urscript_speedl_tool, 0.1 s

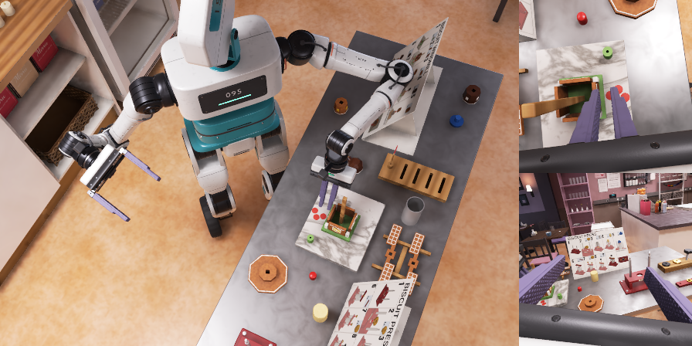R -425 1330 638, 79 16 -60, -62 26 -74, 128. L 100 1594 721, -14 94 -32, -91 0 42, 17. Base. Camera 1725, -6 88 47, 100 7 0

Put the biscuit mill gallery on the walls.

speedl(in_tool([0.000, 0.000, 0.000, 0.00, 0.00, 0.00]), a=5) # right
rq_move(0) # right
speedl(in_tool([0.114, 0.228, 0.058, 0.10, 0.00, -0.26]), a=5) # left
rq_move(187) # left
set_base([0.000, 0.000, 0.00])
